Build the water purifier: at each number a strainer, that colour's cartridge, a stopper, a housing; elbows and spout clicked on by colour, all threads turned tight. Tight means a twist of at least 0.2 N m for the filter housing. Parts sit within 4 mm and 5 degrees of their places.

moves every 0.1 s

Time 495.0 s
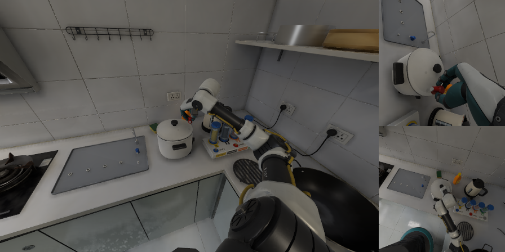C536 R504593397516594530411500546014t514531624i524560626m506561625r490543556l478542551e569580327 E455534

B488482436
B490485445
B492488459
B495492472
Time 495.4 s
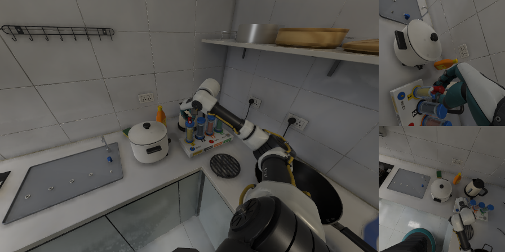C536 R504593397515594530411500546014t514531624i524560626m506561625r490543556l478542551e571581326 E455534

B498496487
hold
hold
hold
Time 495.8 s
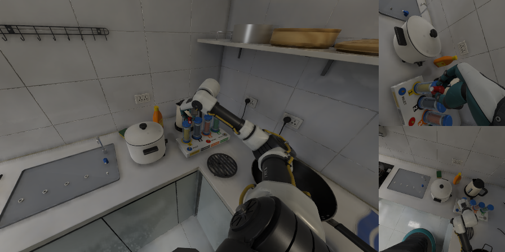C536 R504593397516594530411500546014t514531624i524560626m506561625r490543556l478542551e574581326 E455534

hold
hold
hold
hold
hold
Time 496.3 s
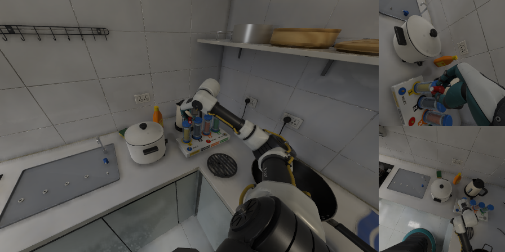C536 R504593397516594530411500546014t514531624i524560626m506561625r490543556l478542551e573580326 E455534

R506505506499497498500
R514514513498493497500
R524523522496489496500
R530529526496486495500t502516495
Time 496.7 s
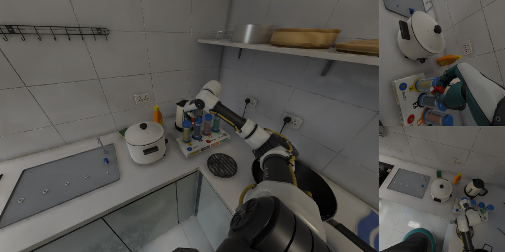C536 R509598402517594529408505539014t514531624i524560626m506561625r490543556l478542551e574579326 E455534

R533533527496484496500
R534536525497484498500
R535537522498483500500
R535538519500483502500
